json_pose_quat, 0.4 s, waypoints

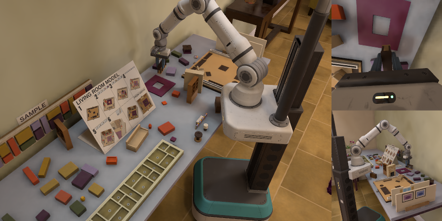R 525 -360 82, 0 0 -100, 97 -26 0, 25. Base. Camera 382 1147 1102, 5 -73 -68, -100 -8 1
{"arm": {"position": [0.525, -0.360, 0.082], "rotation": [0.001, 0.794, 0.608, 0.002], "gripper": 0.025}, "base": [0.000, 0.000, 0.000]}

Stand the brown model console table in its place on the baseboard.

{"arm": {"position": [0.398, -0.370, 0.103], "rotation": [-0.002, 0.653, 0.757, 0.003], "gripper": 0.021}}
